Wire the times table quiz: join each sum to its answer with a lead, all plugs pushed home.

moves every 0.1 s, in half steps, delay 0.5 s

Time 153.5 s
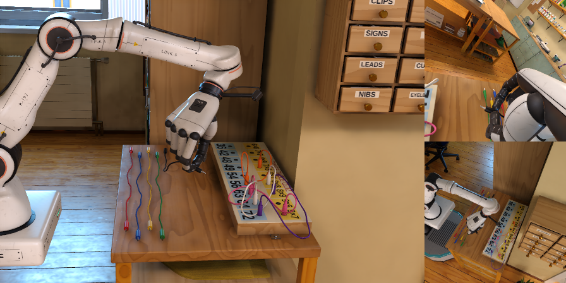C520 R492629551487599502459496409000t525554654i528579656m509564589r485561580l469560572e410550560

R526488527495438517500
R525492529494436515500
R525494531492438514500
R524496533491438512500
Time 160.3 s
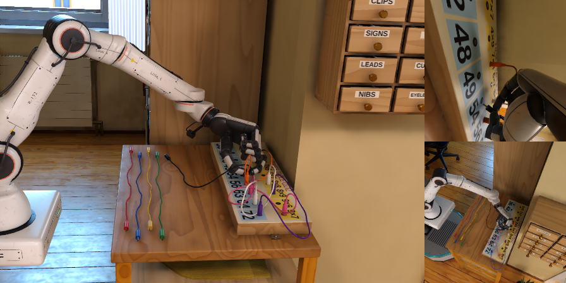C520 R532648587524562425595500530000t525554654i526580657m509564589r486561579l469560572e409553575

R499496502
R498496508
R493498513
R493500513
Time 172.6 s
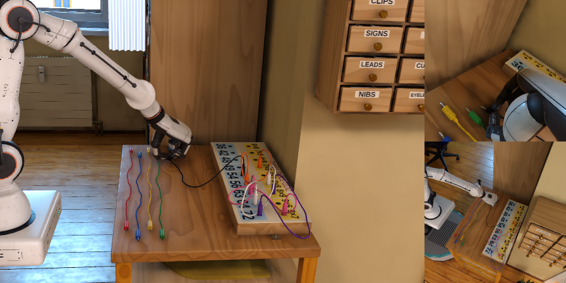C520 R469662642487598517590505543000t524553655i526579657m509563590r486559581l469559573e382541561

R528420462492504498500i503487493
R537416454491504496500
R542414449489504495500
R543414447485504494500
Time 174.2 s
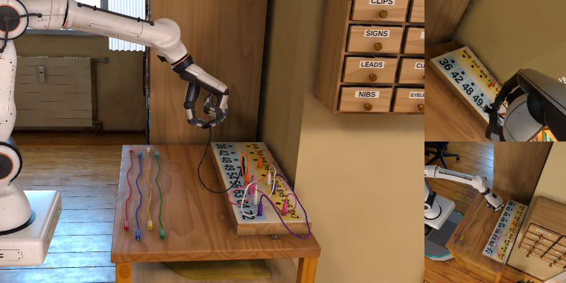C520 R503621602503597476597503526000t525553655i528579657m509564589r485561579l469559572e380540557

R568504421473508493500
R567502418477506494500
R567502416479504494500
R567500416483504495500
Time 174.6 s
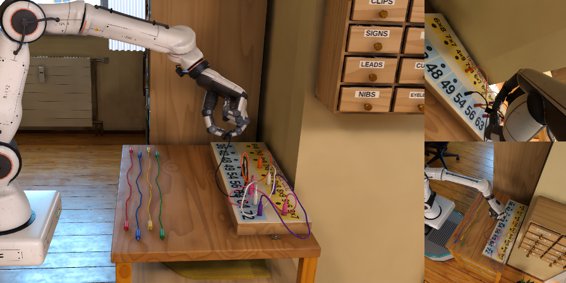C520 R516621586506589456598502518000t525553655i528579657m509564589r485561579l469559572e388542560

R564508420486504496500
R564518421488502497500
R557540432491500496500
R542570451
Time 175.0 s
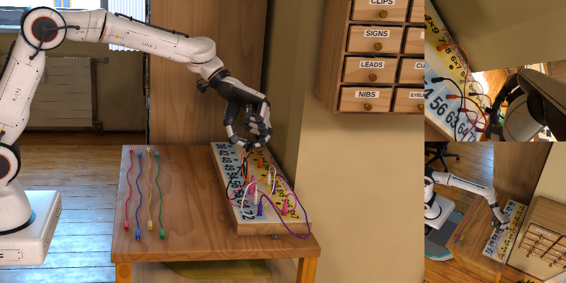C520 R532621568506580440599501512000t525553655i528579657m509564589r485561579l469559572e399545562

R525590469
R512592485
R506578491
R501558496
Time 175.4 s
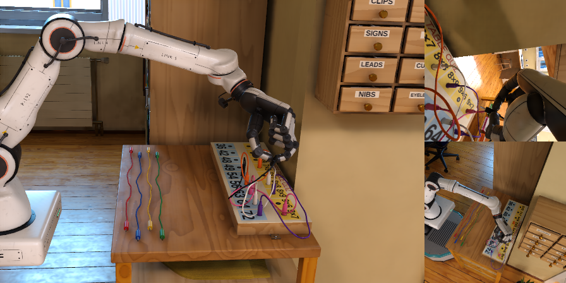C520 R547625550505574433600501509000t525553655i528579657m509564589r485561579l469559572e413552561

R498536499t501515493i501486492
hold
R498506501
hold
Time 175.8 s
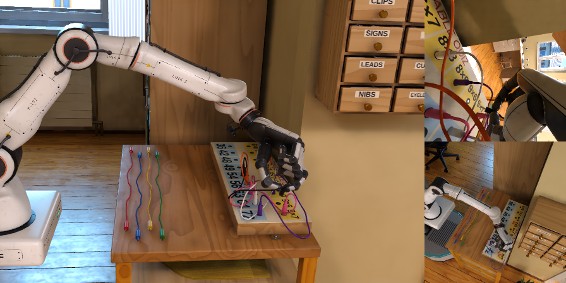C520 R552643545506574432600500509000t525553655i528579657m509564589r485561579l469559572e420557561

hold
hold
R500500500
R501496502
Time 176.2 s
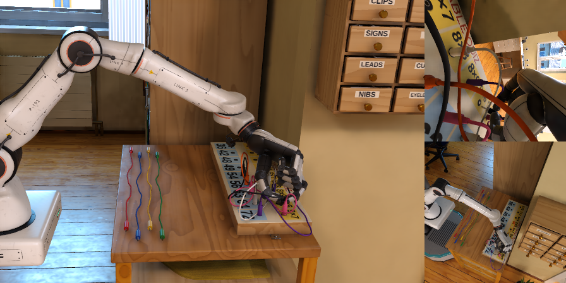C520 R552648545507574433600500509000t523554655i526579657m509564589r485561579l469559572e421558561

R497498510
R496500515
R496500514
R496504507
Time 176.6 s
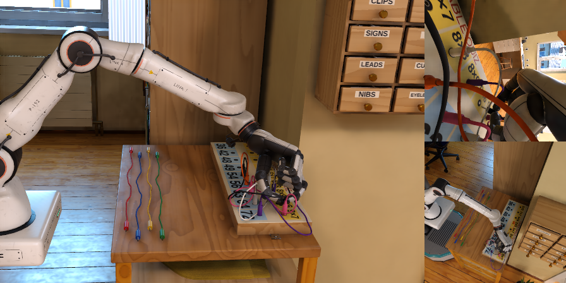C520 R552648545507574433600499509000t523554655i526579657m509564589r485561579l469559572e421558561

R497506505
R497510505
R494506507
R493498511
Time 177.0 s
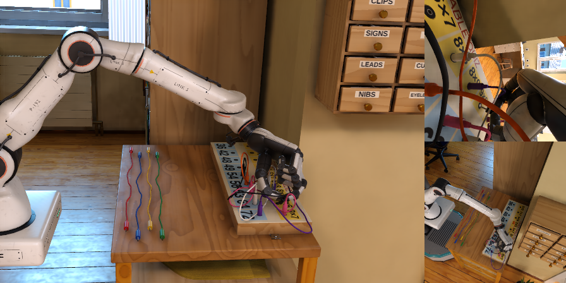C520 R552647548507574433600500510000t523554655i526579657m509564589r485561579l469559572e421558562

R494496517
R495496519
R494500521
R494504521
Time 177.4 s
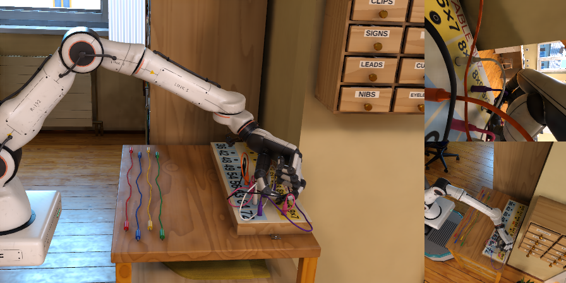C520 R551649549507573433600500510000t523554655i526579657m509564589r485561579l469559572e422559563

R495506513
R493506502
R494508498
R498508499
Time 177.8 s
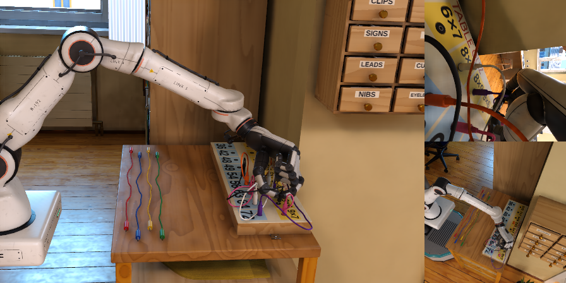C520 R551648552507574433600500509000t523554655i526579657m509564589r485561579l469559572e421558564

R498508501499500502500
hold
hold
hold
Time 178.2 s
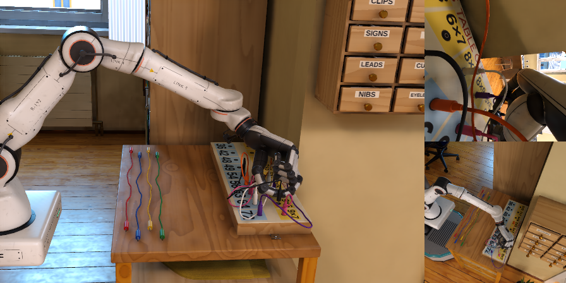C520 R550648554507573432600499510000t523554655i526579658m509564589r485561579l469559572e421558565

R495506503t504516492i504483490
R495508505t504517491
R496512499i502482489
R496510493i494484490
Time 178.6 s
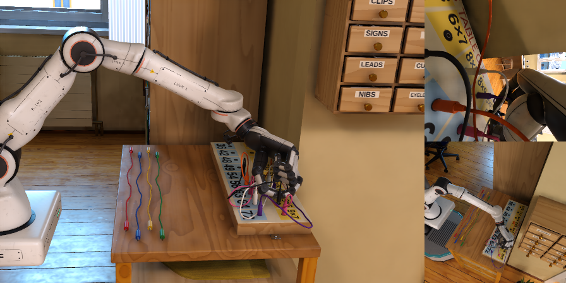C520 R550649555507573432600500510000t523554655i526579658m509564589r485561579l469559572e421559565

R502506494i497492496
R504502493t506515494i501490495
hold
Ri502490494
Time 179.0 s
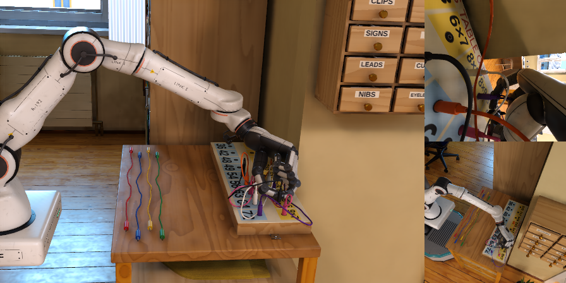C520 R550649555507573432600500510000t522557654i534572654m509564589r485561579l469559572e421559565

hold
Rt506516493i501489494
hold
hold
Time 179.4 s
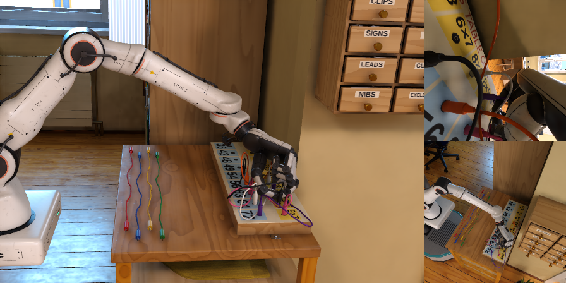C520 R549651556507573432600500510000t520557653i528571654m509564589r485561579l469559572e422559565

R500506494t506511495i501495496m500499504r500499502l501499502
R499508496t505501499i499505500m500497510r500498505l501498507
Rt504494501i498512502m500499510r500497511l501497511
R499502496t504492502i497512503m500500509r500498507
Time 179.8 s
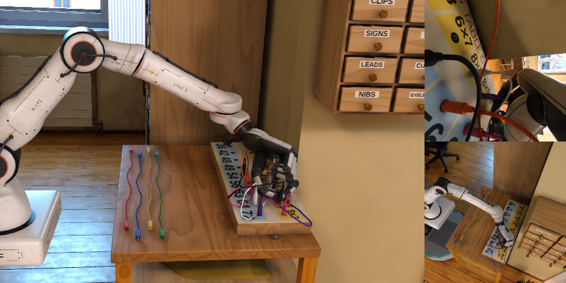C520 R549651556507573432600500510000t520557653i529571654m509564589r485561579l469559572e422559565

R499498496t503492501i498510503m499500508l501499506
R499496496t502494501i498508503m499499505r500500503l500500502
R499496496m500500503l500500502
R499492496t502498500i499500500r500500503
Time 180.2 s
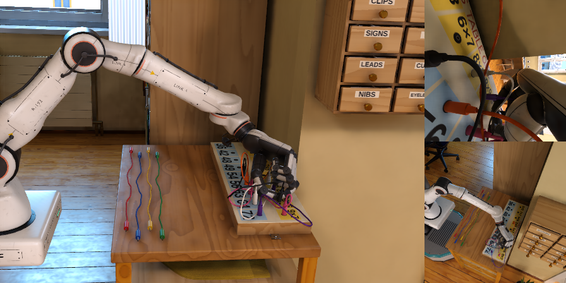C520 R549652556506573432600500510000t522556653i527575654m509562598r486558585l469557578e422559565

R503470490t501500500i500498499r500500502
R504450485t500504500i500496500r500500502
R504458486t499506500i501495500
R502482494i501495500
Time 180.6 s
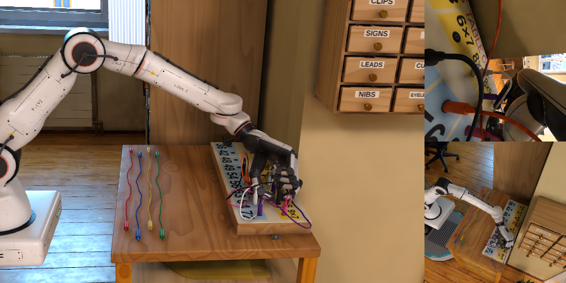C520 R550651555506574433600501510004t524548655i525585657m509561605r486557591l469556584e422559565

Rt500504500i501494500
R498500499t500503500i501495500
R498500499t499503500i500495500
R498504499t500501499i500497498l501500499
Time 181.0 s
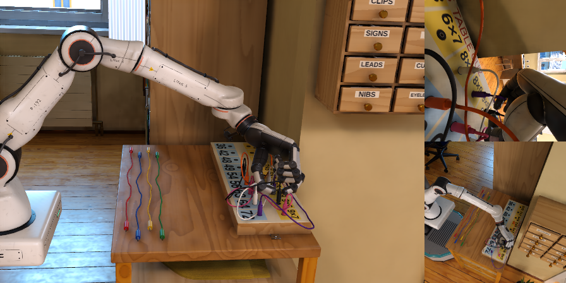C520 R550644553506573432600500510001t525550655i525582657m509562605r486557594l469556585e420558564

R496512499t501506496i501492495m500500497r500500497l501500497
R494520498t502513493i503486492m500499495r500500496l501500496
R495524497t503515493i503485492r500500496
R494526492t503515493m500500495r500500496l501501496
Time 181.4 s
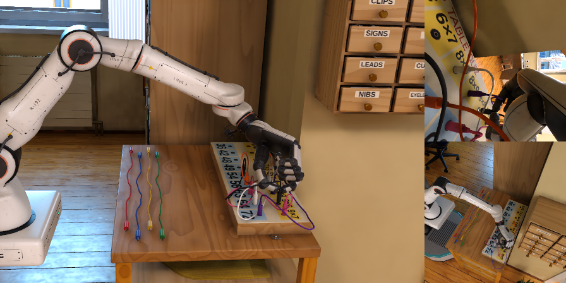C520 R551644553506573432600500510000t525553655i527578658m509562605r486557594l469556585e420558564

R494526492m500500495r500500496
R493526494r500501496l501501497
R493526496m500500496r500501496l500501497
R491522496m500500496r500501496l500501497
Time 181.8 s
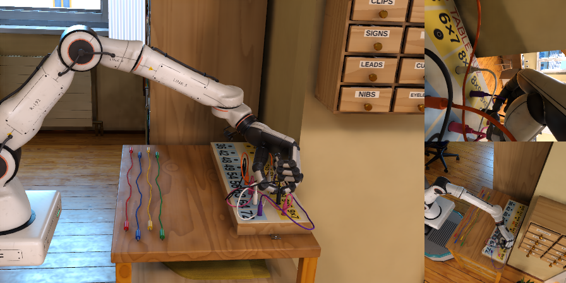C520 R550645554507573432600500510000t523553655i527577657m509561602r486557591l470556582e420558564

hold
R491518494m500501496r500501496l500501497
R495510495
R499502498
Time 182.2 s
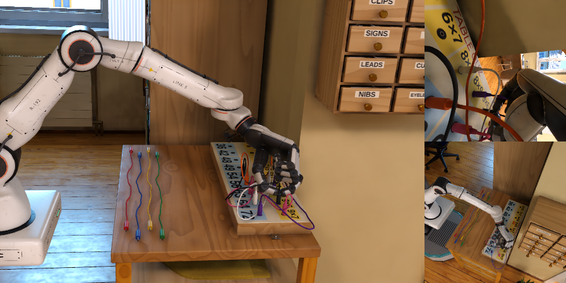C520 R550647554507573433600499510000t522553654i526577657m509561596r486557586l470557578e421558564

R499500498m500502498r499502498l500501498
hold
hold
R499504498t503513494i502488493m500500501r500501501l501499501
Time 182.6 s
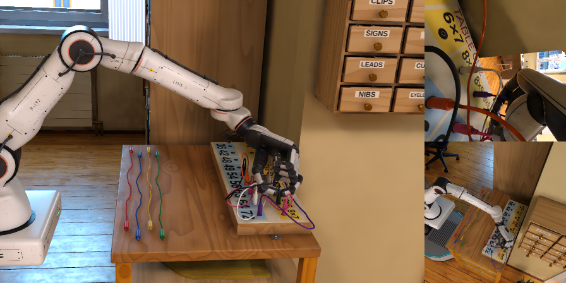C520 R550647554507573432600499510000t522553654i526577657m510562591r486558582l469559574e421558564

Rt503507496i501495496m500497505r500500505l502497504
Rt502499499i500504499m499499509r500497511l501498507
R498500499t502496500i499507500m499499509r500498507l501498507
R495486511i499508500m500500506
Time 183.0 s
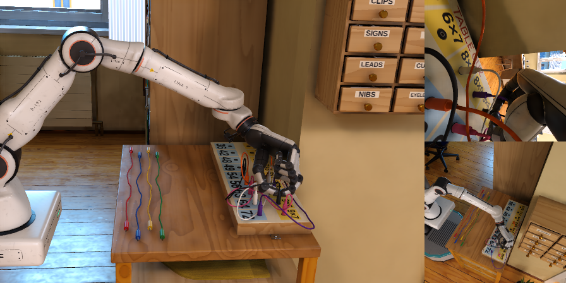C520 R551647554507573432600500510000t523553655i526577657m510564589r486560579l469560572e421558564

R494466523502502501500t501496501m500500503r500500503l500499502
R495438536502506501500t500499500i500501500m500500503l500500502
R494420538504516501500m500500503r500500503l500500502
R486408529511534499500m500500503r500500503l500500502
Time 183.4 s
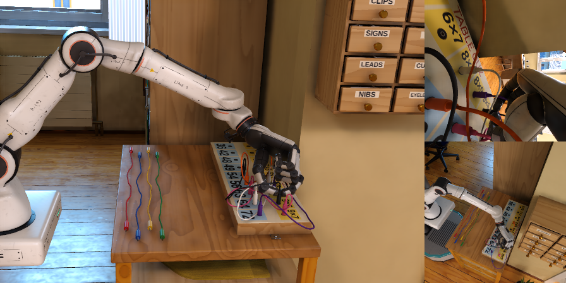C520 R551647554506573432600500510000t523553654i526579656m509562596r486558587l470557577e421559564

R472410513515550498500m500500503l500500502
R451438489519562497500m500500503r500499502
R436476469520570495500l501499502
R432494458518576492500
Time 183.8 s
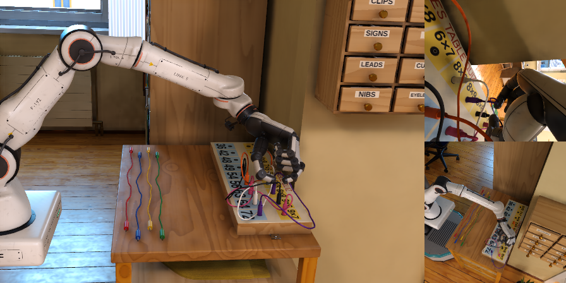C520 R550638560504574433600500506004t525548655i525585657m509562601r486558591l469556581e420558566

R439498457517578490500
R446500461516578488500
R447502464512578485500
R447502466508578484500
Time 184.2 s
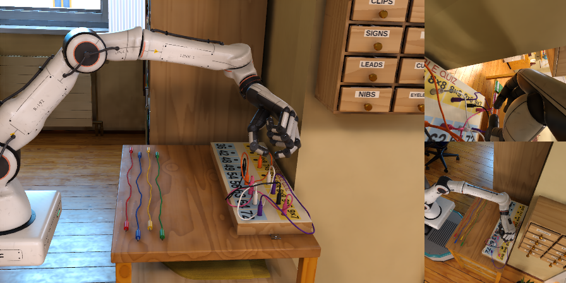C520 R541623561483582446595499468003t524549654i526585657m509562604r486557594l469556584e422560569

R447502466507578481500
R445502467505580481500
R445502467501580482500
R444502469497580481500
